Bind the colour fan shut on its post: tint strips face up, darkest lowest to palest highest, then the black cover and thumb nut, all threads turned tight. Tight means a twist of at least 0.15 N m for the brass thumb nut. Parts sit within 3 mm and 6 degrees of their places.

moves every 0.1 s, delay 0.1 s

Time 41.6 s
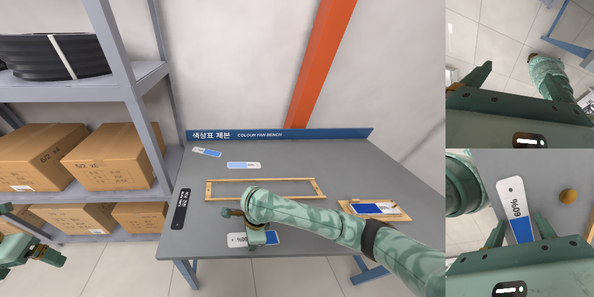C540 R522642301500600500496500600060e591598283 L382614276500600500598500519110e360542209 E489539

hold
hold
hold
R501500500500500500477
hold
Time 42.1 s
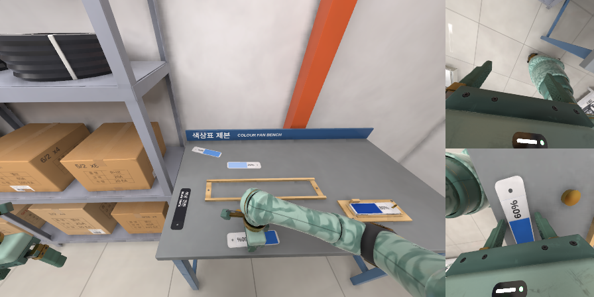C540 R522643301500600500496500600060e590599281 L382615276500600500598500519110e360543209 E489539

hold
hold
R500498499
R500490499
R501480500
R508468503500502500500
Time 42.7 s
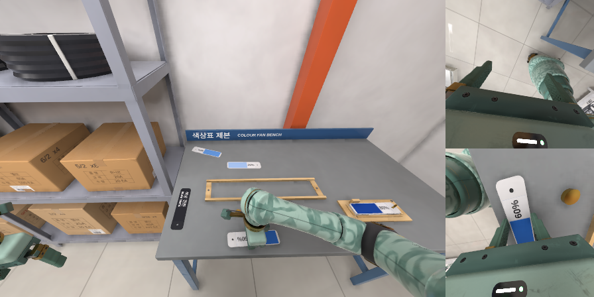C540 R522642301500600500496500600045e591598282 L382615276500600500598500519110e360543209 E489539

R518460505500505500500
R531464509499514500500
R542474512499524500500
R544484513499529500500e537475487
R540492512500530499500e531480483
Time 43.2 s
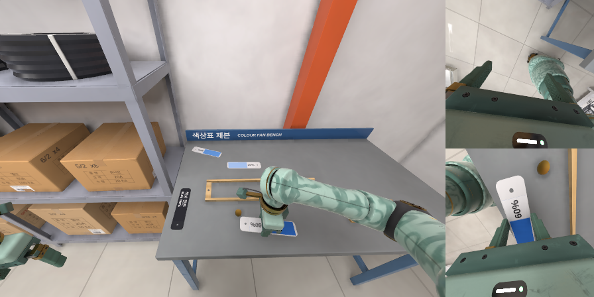C540 R534624305499600500517500599045e604583287 L382615276500600500598500519110e360542209 E489539

R539496511500530499500e529480481
R539498509500531500500
R539500505500531500500
R540500504500530499500
R540500503500530499500
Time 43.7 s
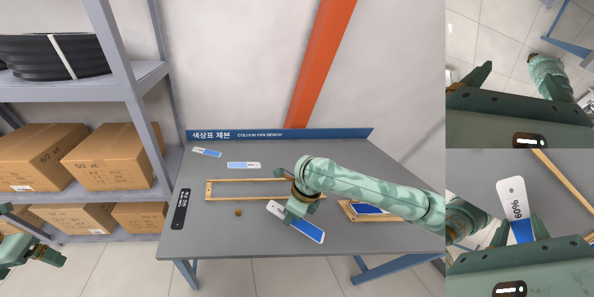C540 R556622310500600500569500572045e620571275 L382614276500600500598500519110e360542209 E489539

R540500503500531500500
R540499504500531500500
R540499505500530499500
R539500506500530500500
R539500507500531500500
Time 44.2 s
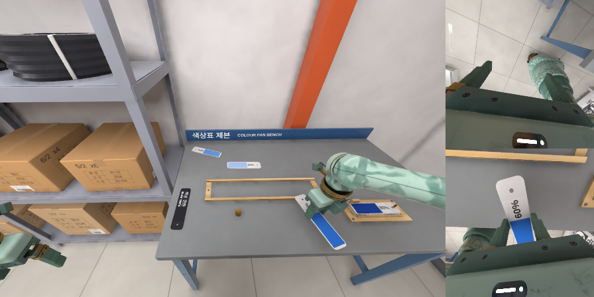C540 R578622312500600500598500522045e630553264 L382614276500600500598500519110e360542209 E489539

R540499507500531500500
R539499507500530499500
R539500507500530499500
R539500508500531500500
R539500508500530500500
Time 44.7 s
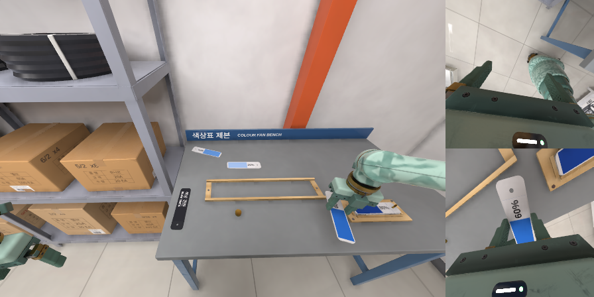C540 R600622316500600500593500464045e633537259 L382614276500600500598500519110e360542209 E489539

R539500507500530499500
R539500507500530499500
R540499507500531499500
R539500507500531500500
R539501507500530500500
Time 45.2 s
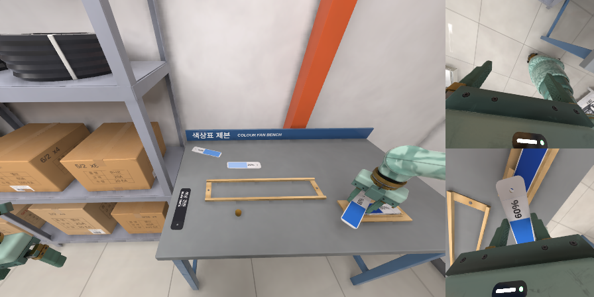C540 R622622320500600500557500418045e633533257 L382614276500600500598500519110e360542209 E489539

R543502508500530499500
R546504509500529499500
R546509509500522499500
R542514508501514499500
R527518505500506499500
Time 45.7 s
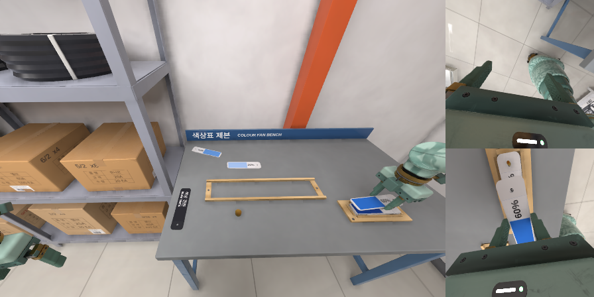C540 R645624324499600500507500400045e633540260 L382614276500600500598500519110e360542209 E489539

R511518502500501499500
R502511501
R500503500
hold
hold
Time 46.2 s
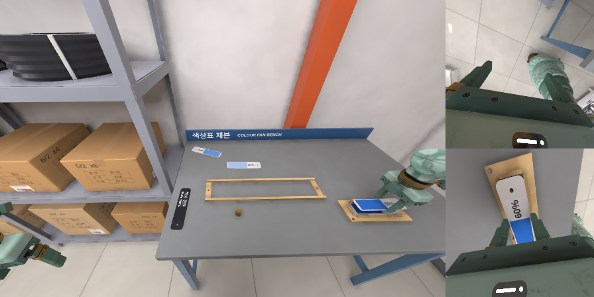C540 R653631326500600500502500400045e632549262 L382614276500600500598500519110e360542209 E489539

R500500500
R501501499
R501502499
R500504500
R500505500
R500505500
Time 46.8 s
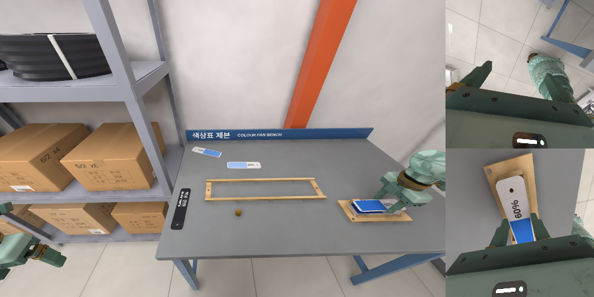C540 R653632325500600500502500400045e632550262 L382614276500600500598500519110e360542209 E489539

R500504499
R500504499
R500504500
R500503500
R500502500
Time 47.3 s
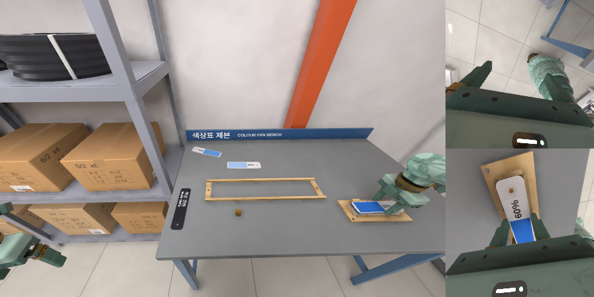C540 R653635325500600500502500400045e631551262 L382614276500600500598500519110e360542209 E489539

R500502500
R500502500
R500502500
R500503500
R500504500500501500500
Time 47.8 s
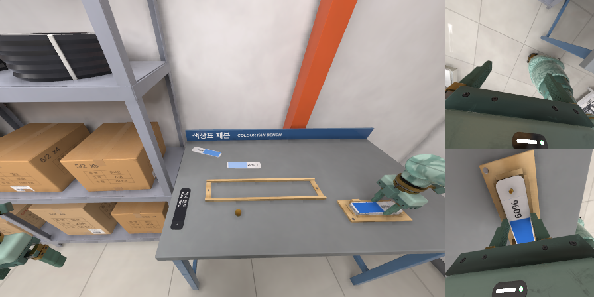C540 R653636325500600500502500400045e631553263 L382614276500600500598500519110e360542209 E489539

hold
R500501500
hold
hold
hold
R500499500500500500515
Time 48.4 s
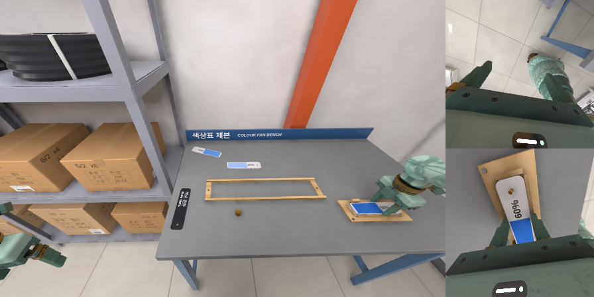C540 R653638326500600500501500400045e631554263 L382614276500600500598500519110e360542209 E489539

hold
hold
hold
R500495499
R500485498
R504478496500505500500
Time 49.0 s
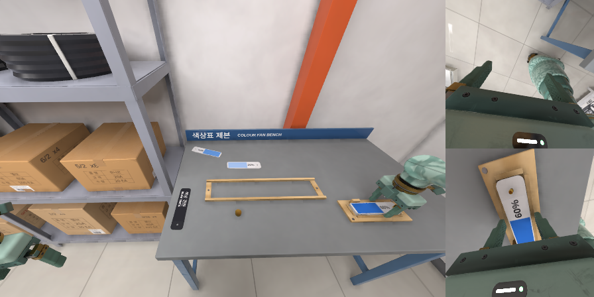C540 R653637325500600500501500400060e631553263 L382614276500600500598500519110e360542209 E489539

R509477492500513500500
R510483490500521500500
R507490492500528500500
R505495495500531501500
R504497496500532500500
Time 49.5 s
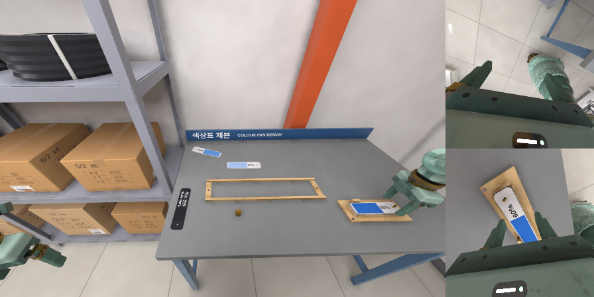C540 R657627322501600500472500404060e632543260 L382614276500600500598500519110e360542209 E489539

R504498496500532500500
R504497496500532500500
R504497496500532500500
R504498496500532500500
R504499496500532500500
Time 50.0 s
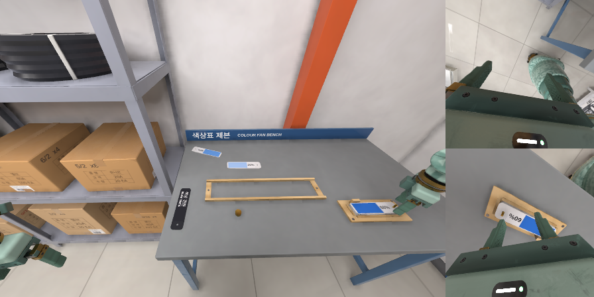C540 R659626320500600500421500438060e633541260 L382614276500600500598500519110e360542209 E489539

R504498496500532500500
R504498496500532500500
R504498495500532500500
R504499496500531500500
R504499496500532500500
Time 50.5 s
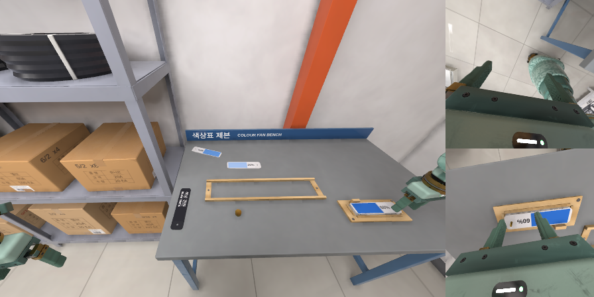C540 R661625318500600500400500495060e633538259 L382614276500600500598500519110e360542209 E489539

R503499496500532500500
R504498496500532500500
R504498496500532500500
R504499496500532500500
R504499496500532500500
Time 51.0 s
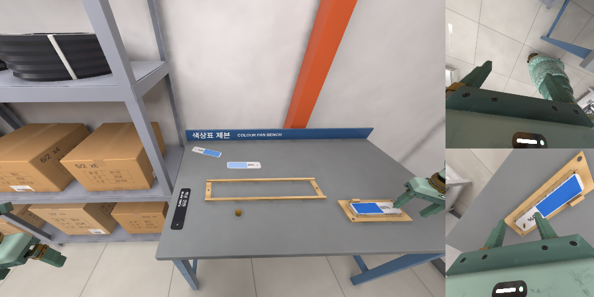C540 R663625316500600500415500553060e633536259 L382614276500600500598500519110e360542209 E489539

R504499496500532500500
R504499495500532500500
R504499496500532500500
R504499496500532500500
R504499496500532500500
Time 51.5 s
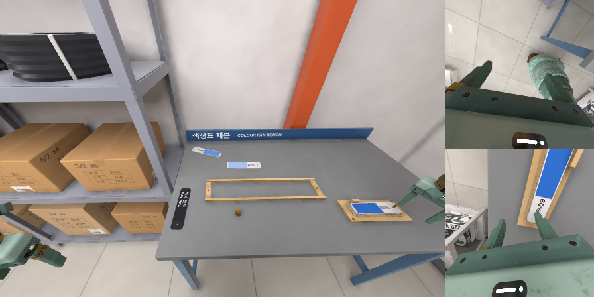C540 R665624314500600500462500592060e632534259 L382614276500600500598500519110e360542209 E489539

R504499496500531500500
R504500496500531500500
R504500496500532500500
R504499495500533500500
R505499495500532500500
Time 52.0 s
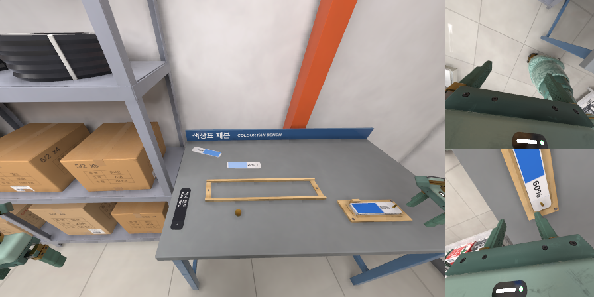C540 R668624311500600500521500598060e632533260 L382614276500600500598500519110e360542209 E489539

R504499496500531500500
R504500496500532500500
R504500496500532500500
R504499496500532500500
R504499496500532500500
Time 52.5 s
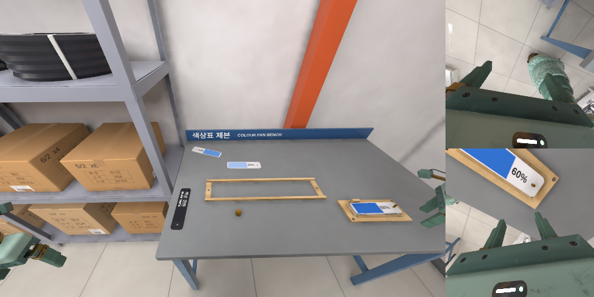C540 R670624309500600500574500567060e632531261 L382614276500600500598500519110e360542209 E489539

R505500496500532499500
R505500495499532500500
R505500494500532500500
R506500493500532500500
R509500491500525500500
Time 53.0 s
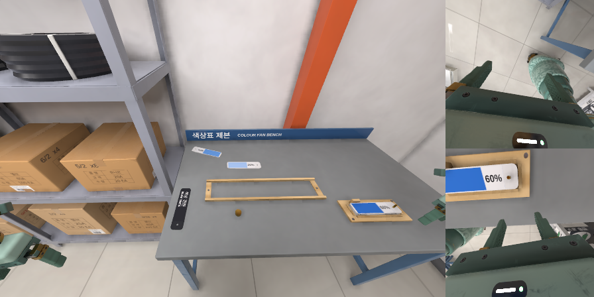C540 R672624307500600500599500512060e631530262 L382614276500600500598500519110e360542209 E489539

R513500488500513500500
R511500489500504500500
R505500494
hold
R500499500
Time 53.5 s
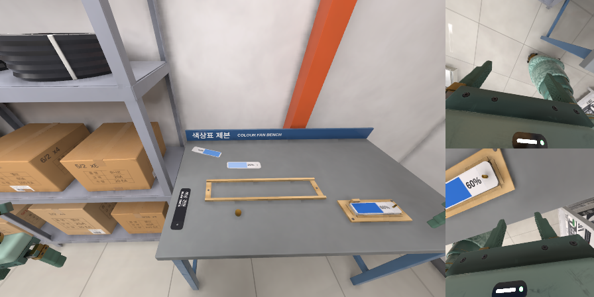C540 R677624302500600500599500488060e631531262 L382614276500600500598500519110e360542209 E489539

hold
hold
B500500502
B500499507
B500498514
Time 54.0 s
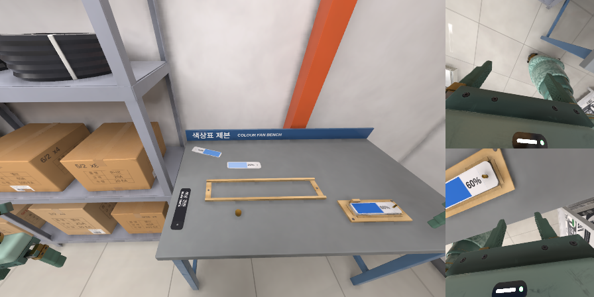C540 R677624302500600500599500488060e631531262 L382614276500600500598500519110e360542209 E489539

B500497522
B500497530
B499496537
B499495543
R500500499 B499494549
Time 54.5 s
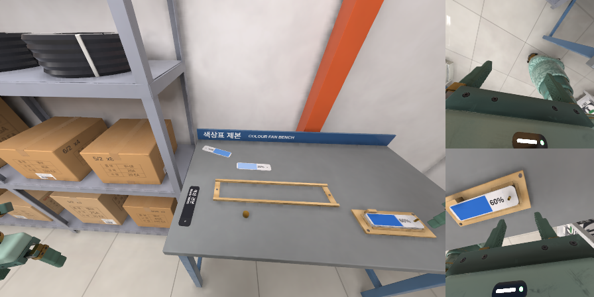C540 R677624302500600500599500488060e631531261 L382614276500600500598500519110e360542208 E489539

B500494555
B500493561
B499492566
B499492571
B500492574
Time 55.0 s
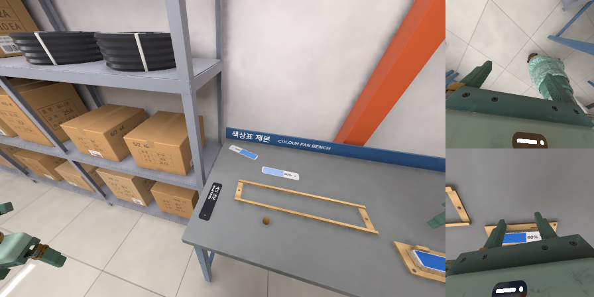C540 R677624302500600500599500488060e632531261 L382614276500600500598500519110e360542208 E489539

B500491576
B499491579
B499491581
B499491582
B500490583
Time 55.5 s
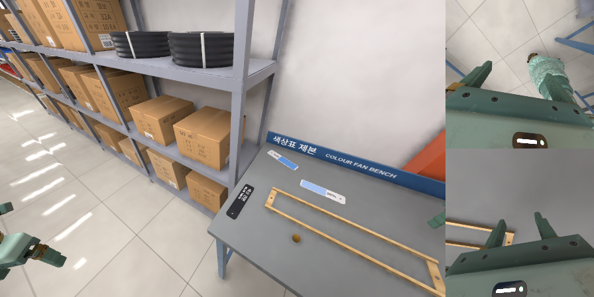C540 R677624302500600500599500488060e631531262 L382614276500600500598500519110e360542209 E489539

B500490583
B499491582
B499491579
B500491577
B500492573
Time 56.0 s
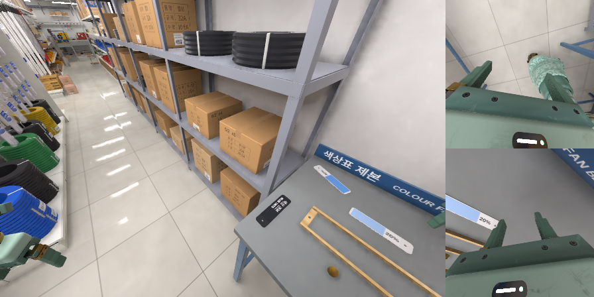C540 R677624302500600500599500488060e631531262 L382614276500600500598500519110e360542209 E489539

B499492570
B499492565
B499493560
B500494555
B500495549
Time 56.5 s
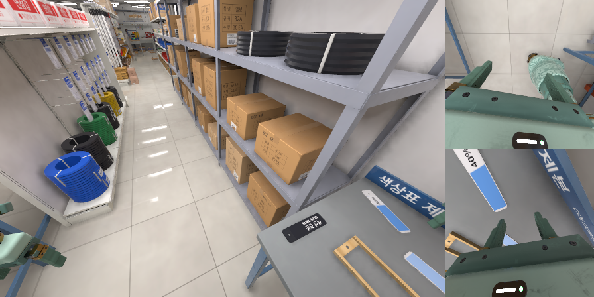C539 R677624302500600500599500488060e631531262 L382614276500600500598500519110e360542209 E489539

B500495543
B499496536
B499497528
B500497521
B500498514
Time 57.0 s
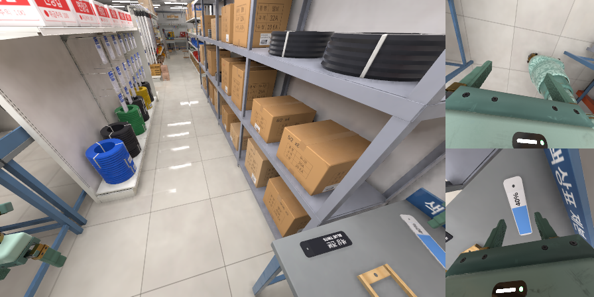C540 R677624302500600500599500488060e631531262 L382614276500600500598500519110e360542209 E489539

B500499506
hold
hold
hold
hold
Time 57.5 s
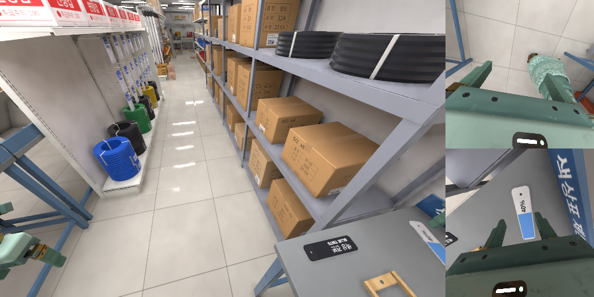C540 R677624302500600500599500488060e631531262 L382614276500600500598500519110e360542209 E489539

R501506496
R502513493500501500500
R503521490
R504526488500502500500
R503528489
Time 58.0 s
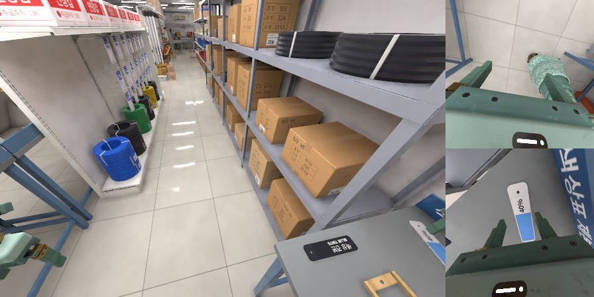C540 R678631299500600500599501487060e632535261 L382614276500600500598500519110e360542209 E489539

R503526493500501499500
R501521496500501499500
R500514499
hold
R500502500
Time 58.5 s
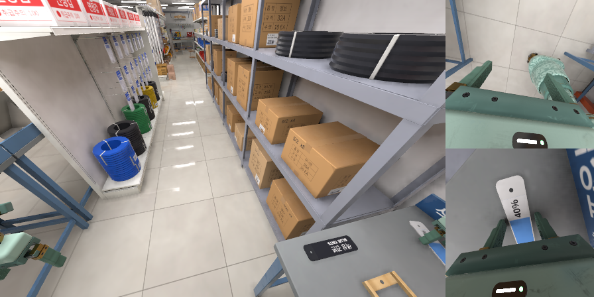C540 R679643296500600500599500485060e633546259 L382614276500600500598500519110e360542209 E489539

hold
hold
R500499500500500500477
hold
hold
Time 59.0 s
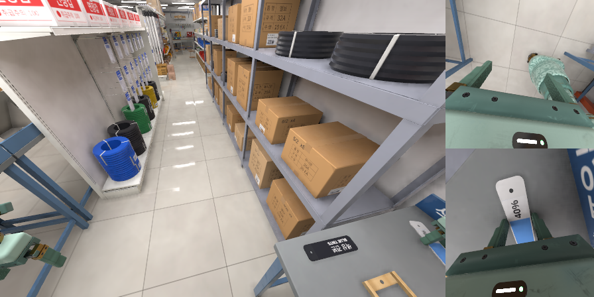C540 R679643296500600500599500485045e633547258 L382614276500600500598500519110e360542209 E489539

hold
R500498500
R496490499
R492482498500498500500
R489476497500492500500
R489475496500484501500e496465500
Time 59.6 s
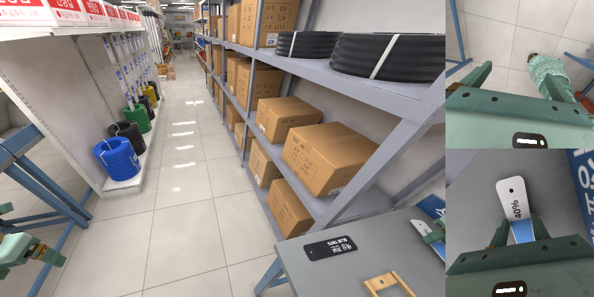C540 R677639296500600500599500486045e632540260 L382614276500600500598500519110e360542209 E489539

R492480495500477501500e501480492
R495488496499471501500e501490486
R496493498499469500500e502496487
R497494498500469500500e502497490
R497494497500469501500
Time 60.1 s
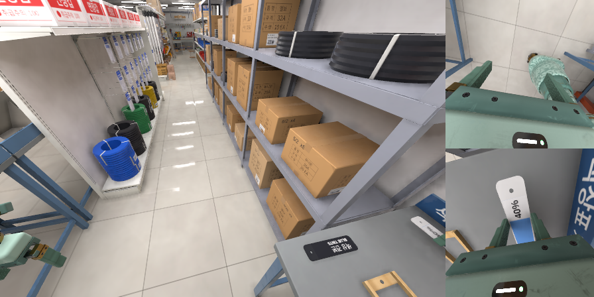C540 R673630294500600500595500531045e632529256 L382614276500600500598500519110e360542209 E489539

R497494497500469501500
R497494498500469500500
R497495497500469500500
R497495496500469500500
R497495495500469500500
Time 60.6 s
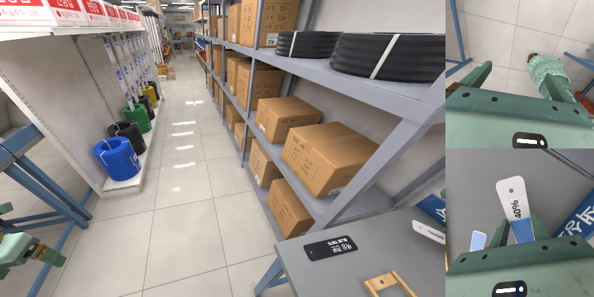C540 R672627292500600500562500579045e633526252 L382614276500600500598500519110e360542209 E489539

R498495495500469501500
R498495495500469501500
R498497495500469500500
R498497494500468500500
R498497493500469500500
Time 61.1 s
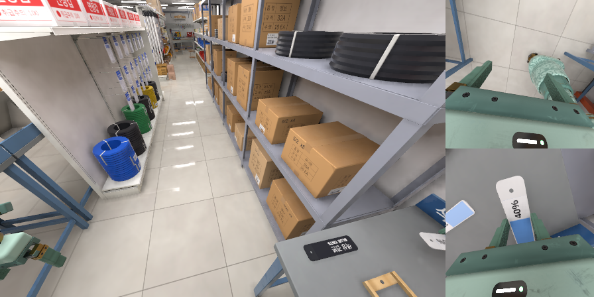C540 R671625290500600500506500600045e633524248 L382614276500600500598500519110e360542209 E489539

R499498493500469500500
R499499493500469501500
R500499493500468500500
R501499493500468500500
R501499493500469500500
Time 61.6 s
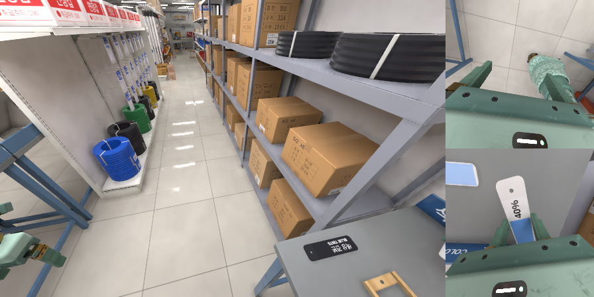C540 R670624286500600500448500586045e633523244 L382614276500600500598500519110e360542208 E489539

R502499493500469500500
R502499493500469500500
R502499494500469500500
R503499494500468500500
R503500494500468500500
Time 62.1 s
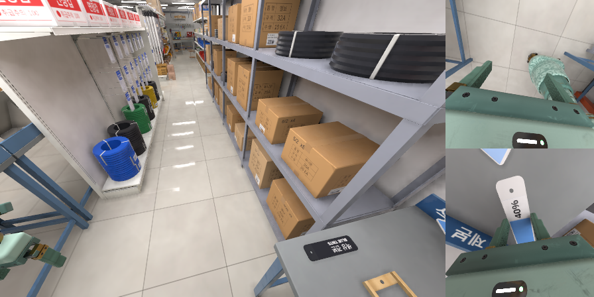C540 R671623282500600500409500542045e633524239 L382614276500600500598500519110e360542209 E489539

R503500494500469500500
R503499494500469500500
R504499493500469500500
R504500494500469500500
R504500495500469500500
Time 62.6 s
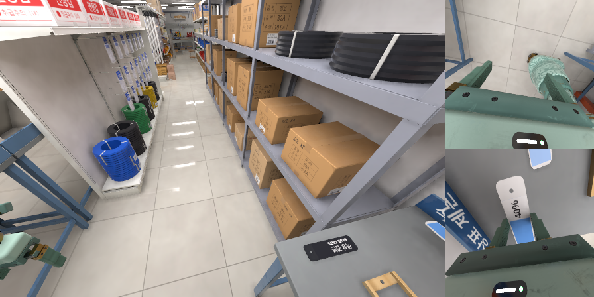C540 R673623279500600500401500483045e634526235 L382614276500600500598500519110e360542209 E489539

R504500494500468500500
R504499494500468500500
R504499494500469500500
R504500494500469500500
R506500492500469500500
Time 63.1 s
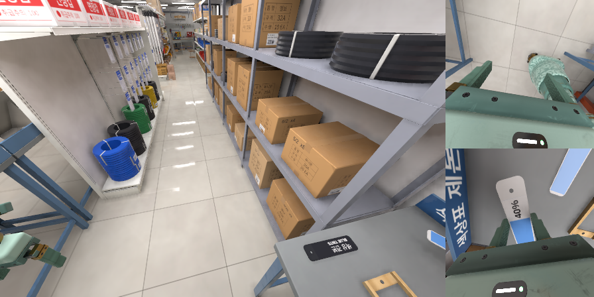C540 R675623276500600500428500430045e634529232 L382614276500600500598500519110e360542209 E489539

R509500490500471500500
R511501487500481500500
R511501486
R507500490500498499500
hold
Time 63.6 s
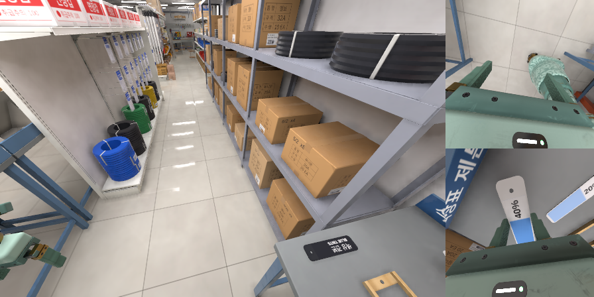C540 R680624270500600500462500408045e634532229 L382614276500600500598500519110e360542209 E489539

R500500500500500500500
hold
hold
hold
B500501495
